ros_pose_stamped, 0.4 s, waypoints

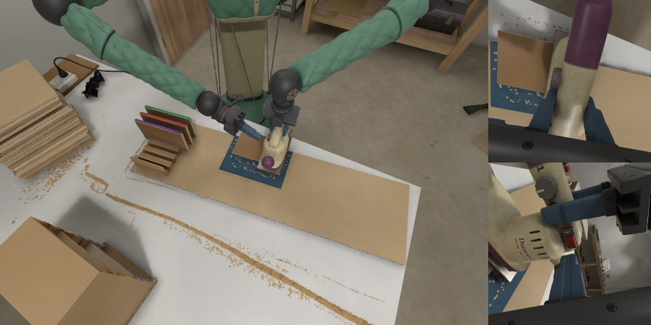R 814 -10 972, 60 77 -22, 14 18 97, 0. L 788 64 960, 1 1 -100, 42 91 1, 34. Base. Camera 1306 -76 1669, -49 1 -87, 8 100 -3
right_pose: {position: {x: 0.8142, y: -0.0105, z: 0.9723}, orientation: {x: 0.254, y: 0.740, z: 0.589, w: 0.203}}
right_gripper: {position: 0.0000}
left_pose: {position: {x: 0.7878, y: 0.0645, z: 0.9602}, orientation: {x: 0.215, y: 0.977, z: 0.004, w: 0.002}}
left_gripper: {position: 0.0344}
base: {forward: 0.0000, left: 0.0000, turn_left: 0.000}

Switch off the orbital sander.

right_pose: {position: {x: 0.8136, y: -0.0094, z: 0.9716}, orientation: {x: 0.254, y: 0.740, z: 0.590, w: 0.203}}
left_pose: {position: {x: 0.7865, y: 0.0652, z: 0.9543}, orientation: {x: 0.219, y: 0.976, z: 0.001, w: -0.001}}
left_gripper: {position: 0.0244}
base: {forward: 0.0001, left: 0.0001, turn_left: 0.001}
